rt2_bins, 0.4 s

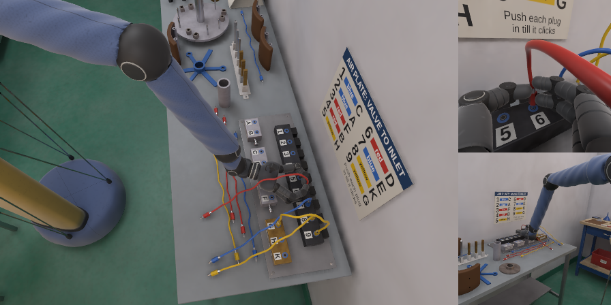R 28 -1267 82, -8 -99 -11, -100 9 -4, 1, tips 0 -16 159, 15 5 160, -15 12 160. Base. Camera -386 -1089 1041, 46 11 -88, 20 -98 -1

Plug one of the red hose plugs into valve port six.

0 128 128 126 128 128 128 255 128 128 128 128 128 128 128 128 128 128 128 128
